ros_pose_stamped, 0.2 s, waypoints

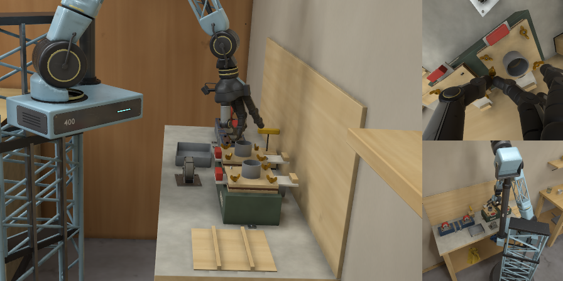R 446 366 204, 16 11 -98, -7 99 10, 0, tips 0 -12 175, 30 95 176, 0 9 178, -30 103 174. Camera 1332 -962 672, -57 77 -30, 79 61 6
pose: {position: {x: 0.4457, y: 0.3661, z: 0.2039}, orientation: {x: -0.030, y: 0.995, z: 0.054, w: 0.083}}
gripper: {position: 0.0000}
thumb: {thumb_x: 0.0000, thumb_y: -0.0119, thumb_z: 0.1755}
index: {index_x: 0.0303, index_y: 0.0951, index_z: 0.1760}
middle: {middle_x: 0.0000, middle_y: 0.0088, middle_z: 0.1777}
ring: {ring_x: -0.0303, ring_y: 0.1027, ring_z: 0.1736}

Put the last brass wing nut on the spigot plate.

pose: {position: {x: 0.4771, y: 0.3131, z: 0.2000}, orientation: {x: 0.003, y: 0.995, z: 0.045, w: 0.085}}
gripper: {position: 0.0005}
thumb: {thumb_x: 0.0000, thumb_y: -0.0005, thumb_z: 0.1708}
index: {index_x: 0.0303, index_y: 0.0947, index_z: 0.1761}
middle: {middle_x: 0.0000, middle_y: -0.0075, middle_z: 0.1693}
ring: {ring_x: -0.0303, ring_y: 0.1071, ring_z: 0.1708}
